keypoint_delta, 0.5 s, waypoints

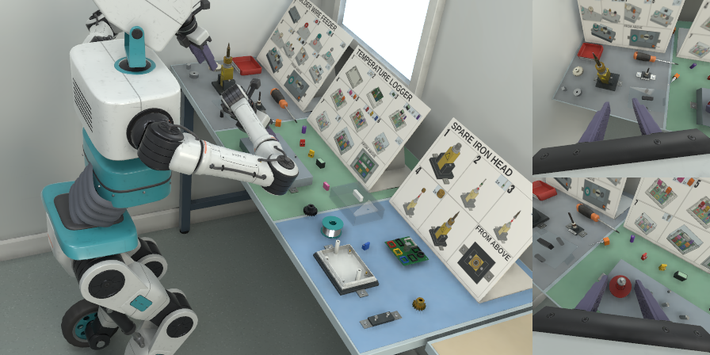R 100 1122 1783, 40 77 49, 77 0 -63, 63. L -103 1004 2024, 36 86 36, 71 0 -71, 52. Base. Camera 1172, 5 58 81, 100 -9 0

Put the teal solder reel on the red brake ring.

R506459486490501509513501490 L500500500 B500500500
